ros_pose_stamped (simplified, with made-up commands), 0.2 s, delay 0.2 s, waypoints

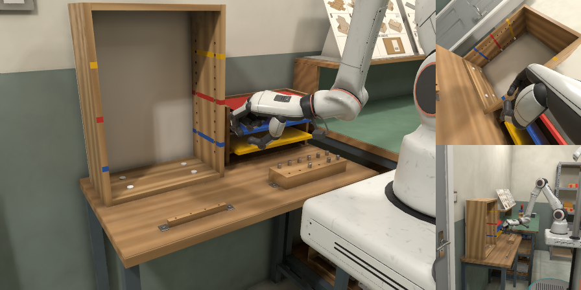R 601 -3 143, 57 18 -80, 58 61 55, 4, tips 24 48 155, 25 85 156, 9 62 106, -14 57 94, -30 55 85. Base. Camera -181 561 480, 80 -49 -35, -52 -85 0
pose: {position: {x: 0.6009, y: -0.0027, z: 0.1430}, orientation: {x: 0.391, y: 0.864, z: 0.209, w: 0.238}}
gripper: {position: 0.0039}
thumb: {thumb_x: 0.0240, thumb_y: 0.0481, thumb_z: 0.1550}
index: {index_x: 0.0253, index_y: 0.0847, index_z: 0.1564}
middle: {middle_x: 0.0092, middle_y: 0.0620, middle_z: 0.1057}
ring: {ring_x: -0.0138, ring_y: 0.0569, ring_z: 0.0937}
little: {little_x: -0.0303, little_y: 0.0553, little_z: 0.0846}
base: {forward: 0.0000, left: 0.0000, turn_left: 0.000}

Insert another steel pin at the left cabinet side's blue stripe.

pose: {position: {x: 0.5832, y: -0.0865, z: 0.0994}, orientation: {x: 0.375, y: 0.888, z: 0.101, w: 0.244}}
gripper: {position: 0.0030}
thumb: {thumb_x: 0.0239, thumb_y: 0.0482, thumb_z: 0.1550}
index: {index_x: 0.0256, index_y: 0.0851, index_z: 0.1561}
middle: {middle_x: 0.0091, middle_y: 0.0621, middle_z: 0.1059}
ring: {ring_x: -0.0139, ring_y: 0.0572, ring_z: 0.0929}
little: {little_x: -0.0299, little_y: 0.0551, little_z: 0.0842}
base: {forward: 0.0001, left: 0.0002, turn_left: 0.000}
